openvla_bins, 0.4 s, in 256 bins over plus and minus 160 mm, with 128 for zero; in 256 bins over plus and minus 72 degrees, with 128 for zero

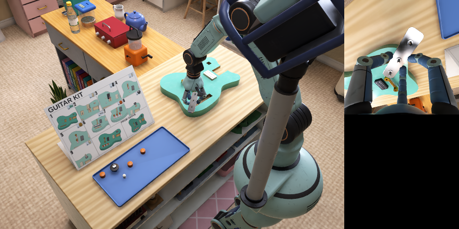R 92 -67 1399, 0 69 72, -97 -16 15, 33, tips 0 -30 146, 18 13 144, -16 13 144. Base. Camera 1105, 1 -68 -74

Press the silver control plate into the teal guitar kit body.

164 87 174 128 164 164 32 128 128 128 128 127 128 128 127 129 128 128 128
